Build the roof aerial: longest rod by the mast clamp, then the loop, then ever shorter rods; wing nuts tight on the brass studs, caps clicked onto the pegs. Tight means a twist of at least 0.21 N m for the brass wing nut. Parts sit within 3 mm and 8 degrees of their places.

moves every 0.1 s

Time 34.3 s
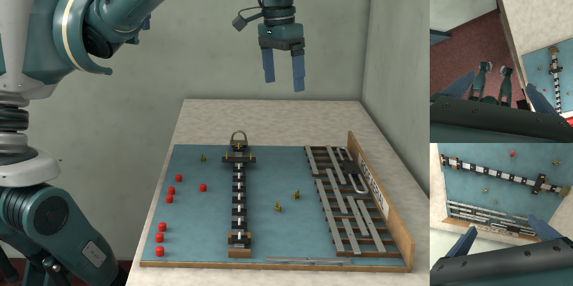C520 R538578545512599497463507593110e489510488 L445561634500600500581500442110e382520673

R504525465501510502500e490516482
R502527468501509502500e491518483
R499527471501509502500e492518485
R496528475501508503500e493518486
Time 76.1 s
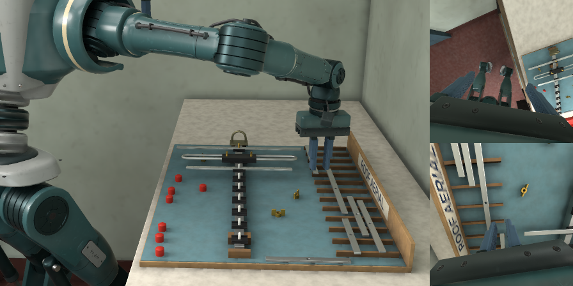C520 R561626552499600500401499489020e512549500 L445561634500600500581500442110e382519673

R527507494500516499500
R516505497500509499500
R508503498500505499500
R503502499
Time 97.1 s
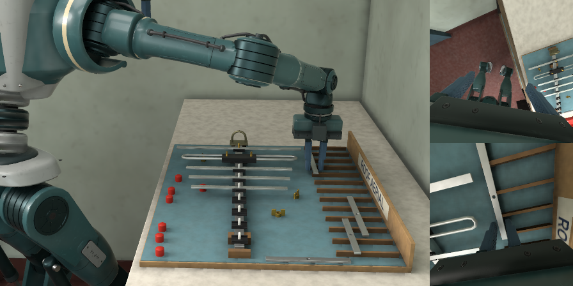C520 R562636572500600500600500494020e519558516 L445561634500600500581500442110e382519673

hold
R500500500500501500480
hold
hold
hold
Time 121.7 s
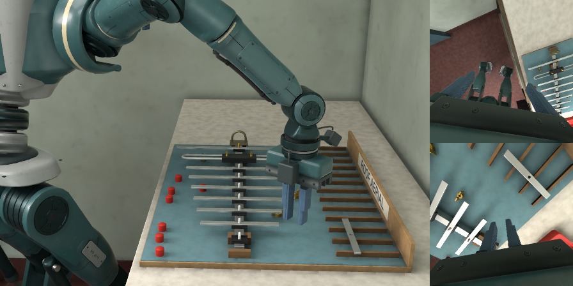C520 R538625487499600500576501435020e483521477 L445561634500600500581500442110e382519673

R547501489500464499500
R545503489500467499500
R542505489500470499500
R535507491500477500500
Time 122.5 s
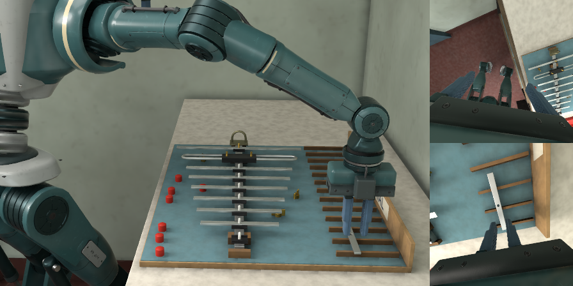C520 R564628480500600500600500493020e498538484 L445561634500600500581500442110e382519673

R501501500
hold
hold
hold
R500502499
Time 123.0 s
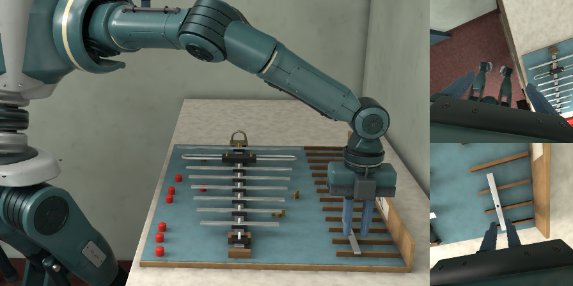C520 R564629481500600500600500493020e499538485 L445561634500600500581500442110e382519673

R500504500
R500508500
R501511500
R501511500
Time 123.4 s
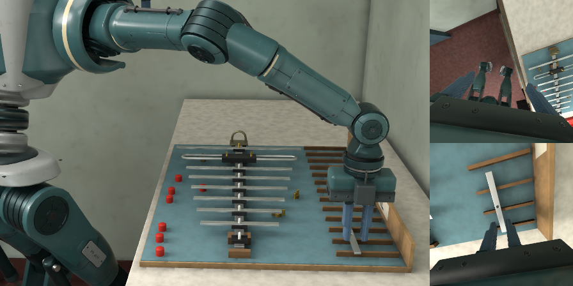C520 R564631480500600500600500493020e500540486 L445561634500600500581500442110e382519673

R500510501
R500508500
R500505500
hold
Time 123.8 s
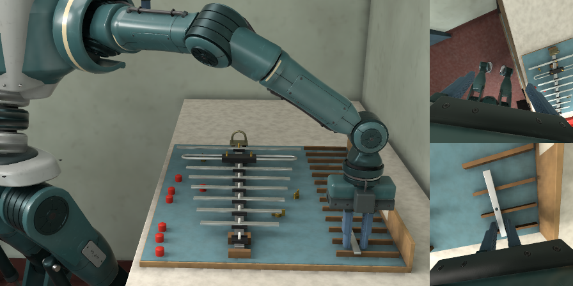C520 R565635481500600500600500493020e501541487 L445561634500600500581500442110e382519673

hold
R500500500499500500480
hold
hold
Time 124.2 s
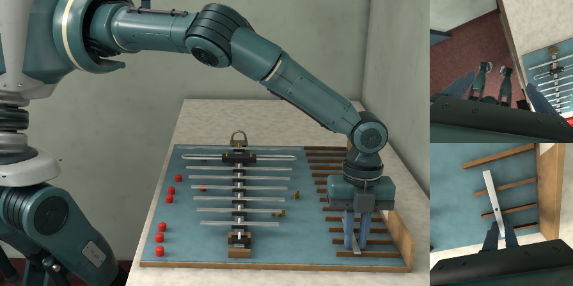C520 R565635481500600500600500493014e501541487 L445561634500600500581500442110e382519673

hold
hold
hold
R499498500500499500500
R498494500500498500500e496499495
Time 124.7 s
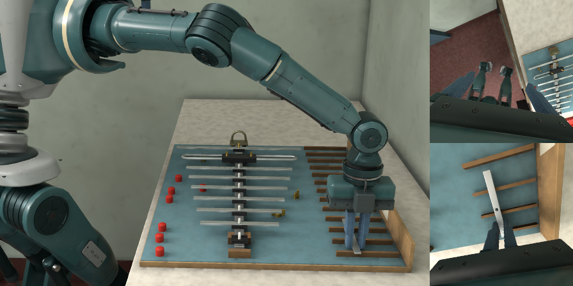C520 R564635481500600500600500494011e501541487 L445561634500600500581500442110e382519673

R494490500500493500500e491496491
R488486500501487500500
R480484500501479500500
R474483500501473500500
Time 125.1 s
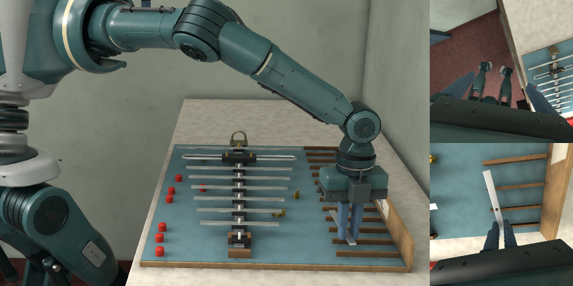C520 R560630481500600500599500512011e495537482 L445561634500600500581500442110e382519673

R470486501500468501500
R468489501500465501500
R467494501500464501500e472489485
R467497500501464500500
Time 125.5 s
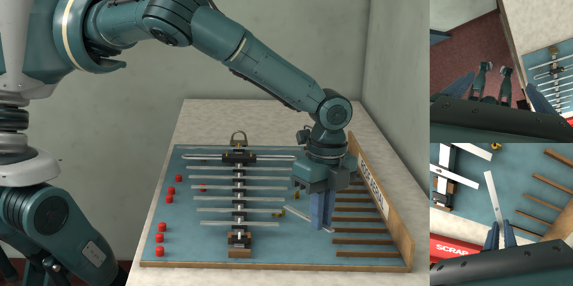C520 R548625481500600500586500552011e484530475 L445561634500600500581500442110e382519673

R467499500501465501500
R467500500500465501500
R466501501500465501500
R466502501501465500500
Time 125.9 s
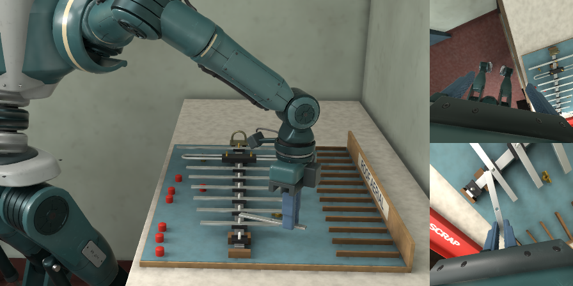C520 R533625481500600499544500590011e473526471 L445561634500600500581500442110e382519673

R469503501501470500500e477497493
R474504501500476500500e480499494
R483503501500484501500
R491502500500491501500
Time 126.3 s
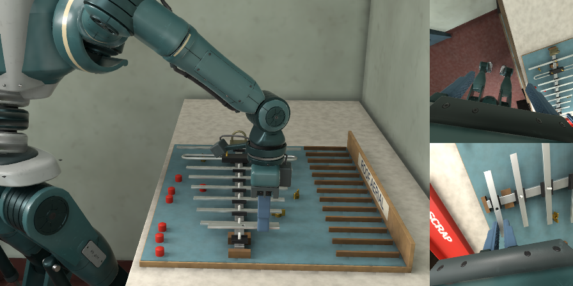C520 R522626482500600500511500599011e465525469 L445561634500600500581500442110e382519673

R496501500
hold
hold
hold
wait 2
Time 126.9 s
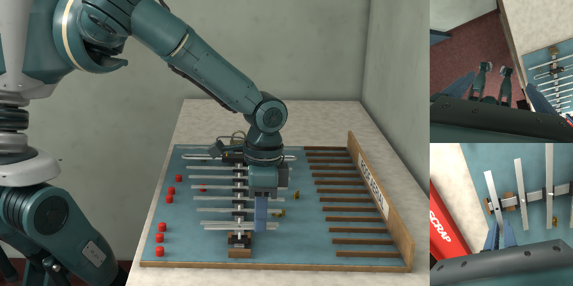C520 R521627482500600500506500600011e465525469 L445561634500600500581500442110e382519673

hold
R500501500
R500503499
R500505499
R500506500
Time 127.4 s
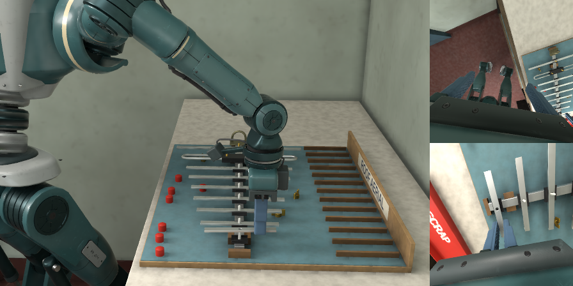C520 R521628482500600500507500600011e465526469 L445561634500600500581500442110e382519673

R500507500
R500508500
R500508500
R500508500
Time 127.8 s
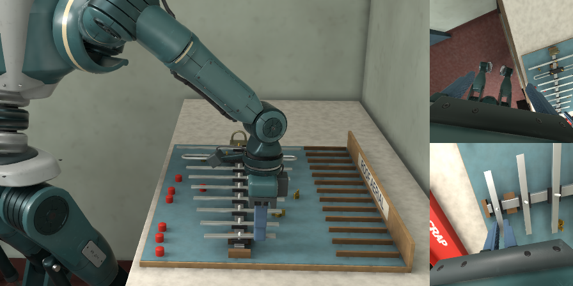C520 R521631482500600500507500600011e467527469 L445561634500600500581500442110e382519673

R500505500
R500503500
R500502500
hold
R500502500500500499500
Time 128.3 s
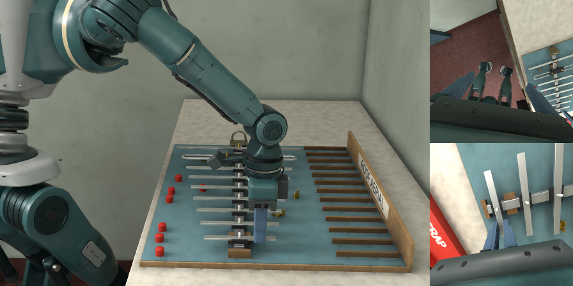C520 R521632482499600500507500600011e468527469 L445561634500600500581500442110e382519673

hold
hold
R500500500500500500500
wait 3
R500500500500500500510
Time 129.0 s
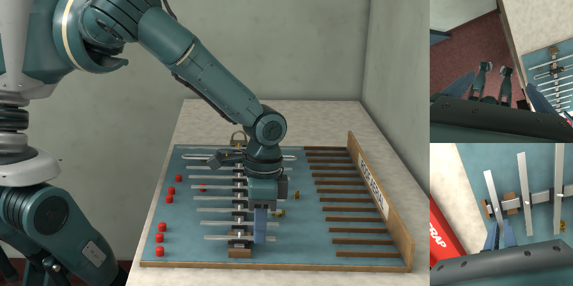C520 R521632482500600500507500600011e467527469 L445561634500600500581500442110e382519673

R500500500500500500509
hold
hold
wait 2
R500498500
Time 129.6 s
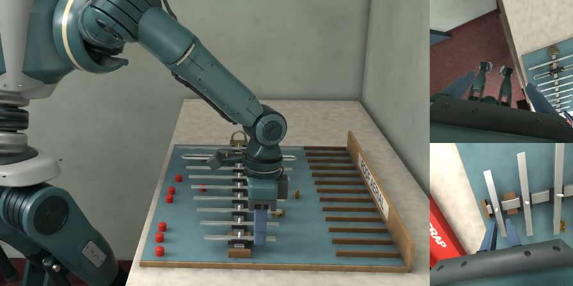C520 R521632482500600500507500600020e467527469 L445561634500600500581500442110e382519673

R500496501500501500500
R501493504500506500500
R503491508500512500500
R505492514500519500500
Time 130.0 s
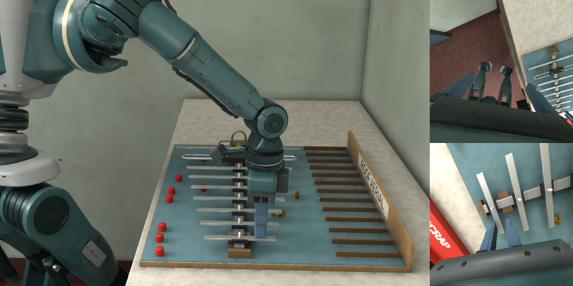C520 R522629484500600500518500598020e467526469 L445561634500600500581500442110e382519673

R507494519500526500515
R509497523500532500500
R509499526500535500500e515499506
R509500527500536500500e516501506
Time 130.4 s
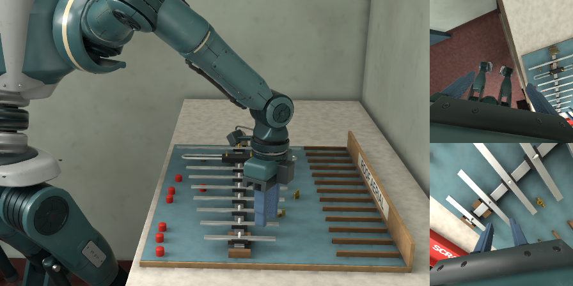C520 R525628492500600500555500584035e473524472 L445561634500600500581500442110e382519673

R509500526500537500500e517502507
R510501526500537500500e517501507
R510501527500537500500e518503508
R510501528500536499500e518505508
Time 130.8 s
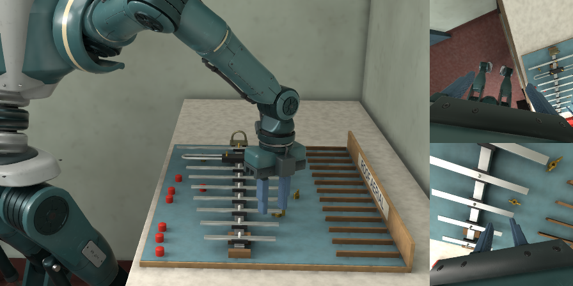C520 R530628505500600500592500539035e480525475 L445561634500600500581500442110e382519673

R510502527499535499500
R509504525500531500500
R507504520500525500500
R505503513500517500500
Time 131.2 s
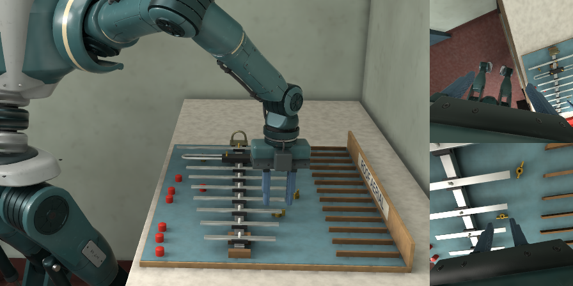C520 R533629514500600500600500499035e487527478 L445561634500600500581500442110e382519673

R503502508500510500500
hold
hold
hold
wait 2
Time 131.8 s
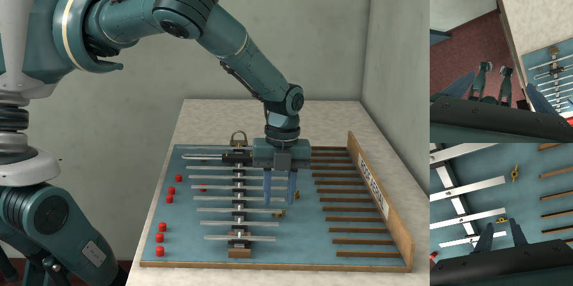C520 R534630515500600500600500494035e489528479 L445561634500600500581500442110e382519673

R500502500
R500504500
R500508499
R500510499
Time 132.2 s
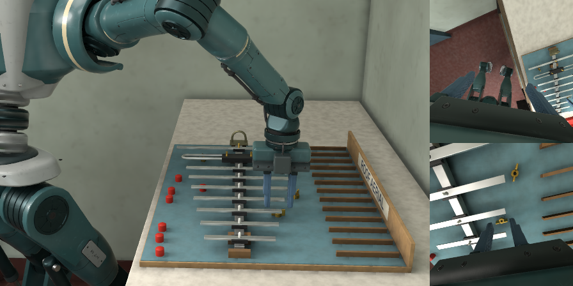C520 R534632515500600500600500494035e490529479 L445561634500600500581500442110e382519673

R500511500
R500510500
R500508500
R500505500
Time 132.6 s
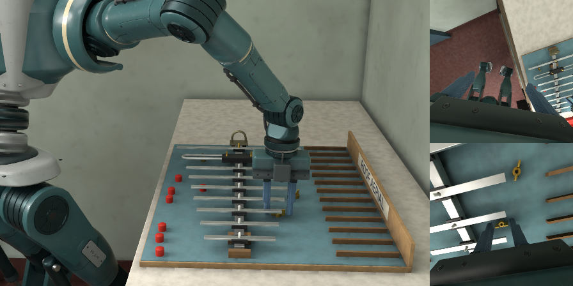C520 R534636515500600500600500494035e492530481 L445561634500600500581500442110e382519673

hold
hold
R500500500500500500465
hold
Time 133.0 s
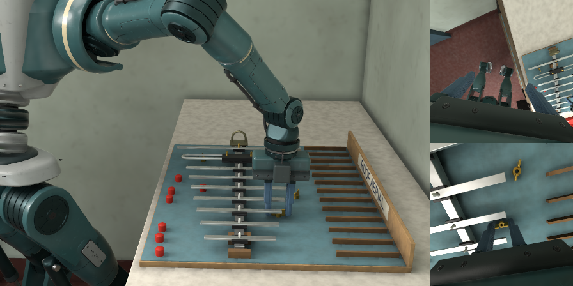C520 R534636515500600500600500494028e492530481 L445561634500600500581500442110e382519673

hold
hold
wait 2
R500497500
R500493500
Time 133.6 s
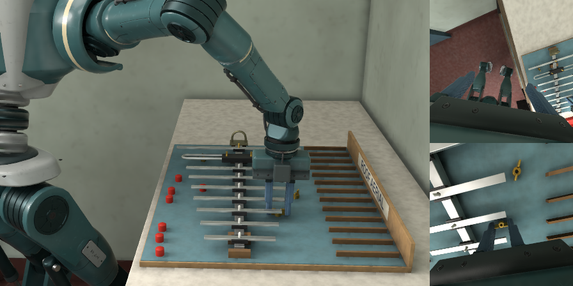C520 R534635515500600500600500494027e492530481 L445561634500600500581500442110e382519673

R500487501500499500500
R500483503500497500500
R499479509500490500500e492498495
R497479516500483500500
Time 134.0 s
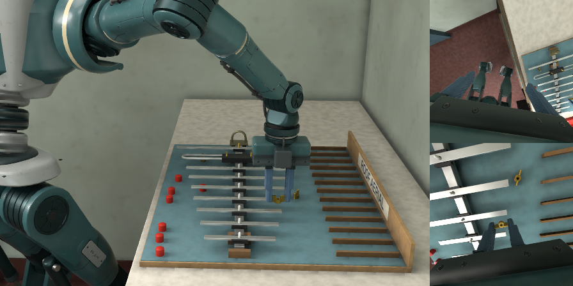C520 R533628518500600500600500503027e489528479 L445561634500600500581500442110e382519673

R495481524500475500500
R494485529500469500500
R493489533501465500500
R493493534501463500500
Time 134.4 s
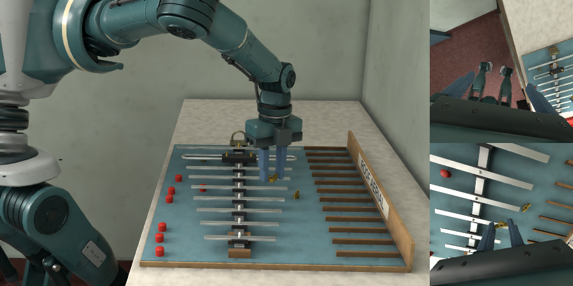C520 R531622528500600500591500541027e490529480 L445561634500600500581500442110e382519673

R493496534500463500500
R493498534500463500500
R494500535500463500500
R493500535500463500500e517518511
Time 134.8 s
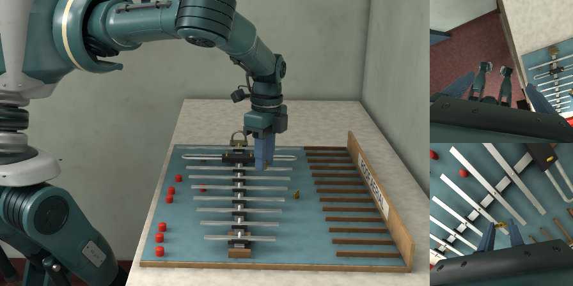C520 R528621542500600500557500582027e497533484 L445561634500600500581500442110e382519673

R493500534500463500500
R493500534501463500500
R493500534500463501500
R493500534500463500500
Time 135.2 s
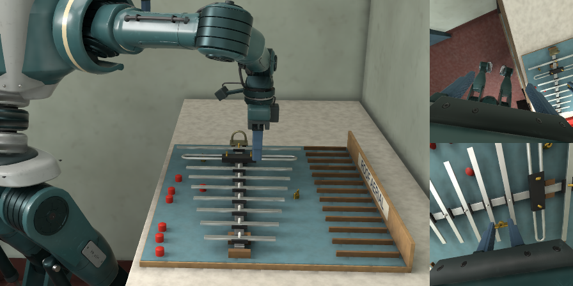C520 R525621558500600500500500600027e504540490 L445561634500600500581500442110e382520673

R493500534500463500500
R492500535501463500500
R493500535501463500500
R493500535500463500500
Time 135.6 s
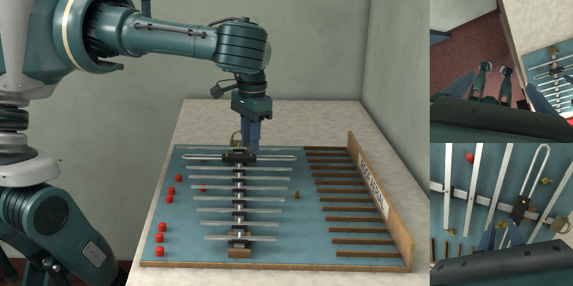C520 R523621571500600500455500589027e512548500 L445561634500600500581500442110e382520673

R493500534500463499500
R493500534500463499500
R493501535500464500500
R493502536500466500500e511515534
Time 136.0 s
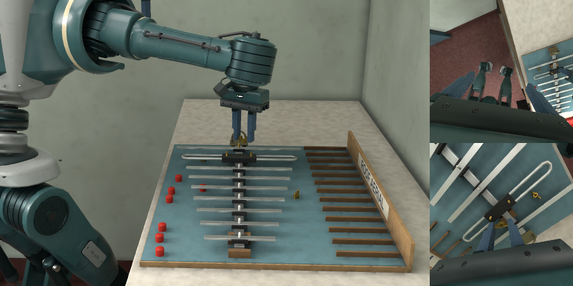C520 R520622587500600500413500549027e517557512 L445561634500600500581500442110e382520673

R493503533500471500500
R494503528501477500500
R496504519500485500500
R498503511500491500500
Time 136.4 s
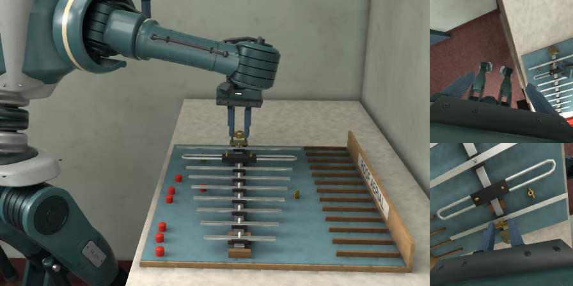C520 R518623597500600500403500523027e520561523 L445561634500600500581500442110e382519673

R499501505
hold
hold
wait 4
R500502500500498500500
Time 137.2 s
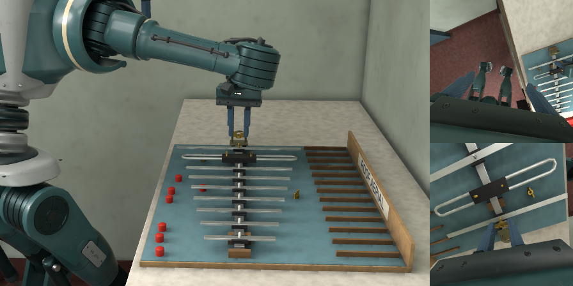C520 R517623598500600500402500519027e520562524 L445561634500600500581500442110e382519673

R501504500500495500500
R501505500500493500500
R501505499500493500500
R500505499500495500500
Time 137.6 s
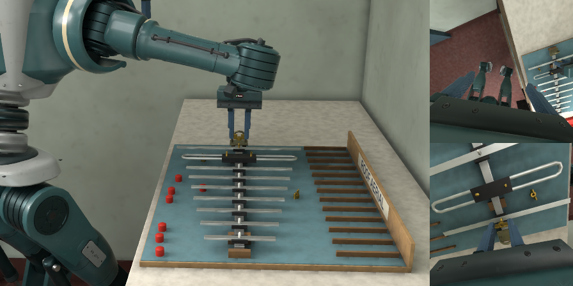C520 R518625598500600500401500511027e520562524 L445561634500600500581500442110e382519673

R500506499
R500506500
R500506500
R500505500
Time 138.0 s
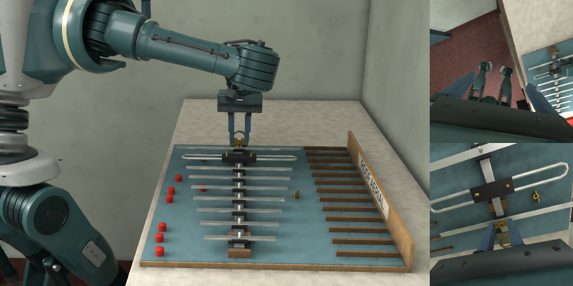C520 R518628598500600500400500509027e520563524 L445561634500600500581500442110e382519673

R500505500
R500505500
R500506500
R500504500
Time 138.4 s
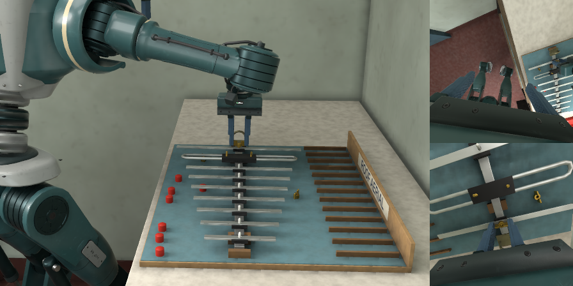C520 R518629598500600500400500509027e520563525 L445561634500600500581500442110e382519673

R500500500
hold
hold
hold
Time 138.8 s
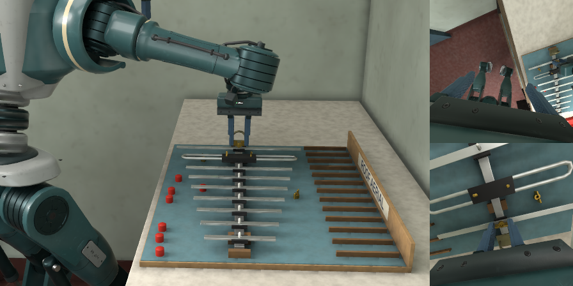C520 R518629598500600500400500509027e520564525 L445561634500600500581500442110e382519673

hold
hold
R500500500500516500500
R500501500500533500500
R501501500500548500500
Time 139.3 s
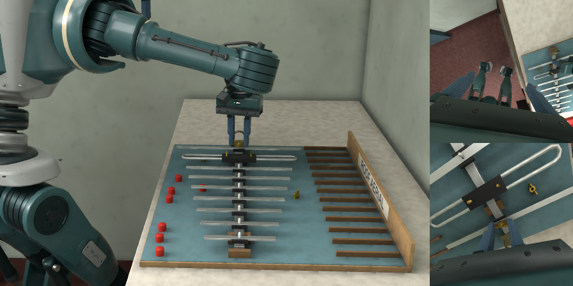C520 R518629598500600500405500531027e520564525 L445561634500600500581500442110e382519673

R501501500500556500500
R501501500500561500500
R501501500500562500500
R501501499500563500500
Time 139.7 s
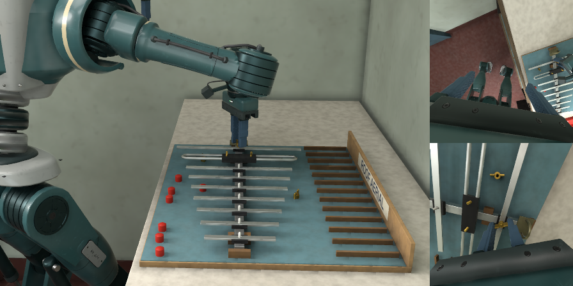C520 R518629598500600500459500591027e519565524 L445561634500600500581500442110e382519673

R501501499500563500500
R500501499500562500500
R500501499500562500500
R500501499500562500500e500499499
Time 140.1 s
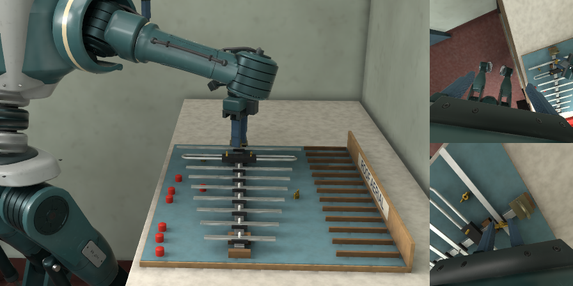C520 R518629598500600500555500584027e519567524 L445561634500600500581500442110e382519673

R500501499500562500500
R500501499499562500500
R500501499499562500500
R500501499500562500500
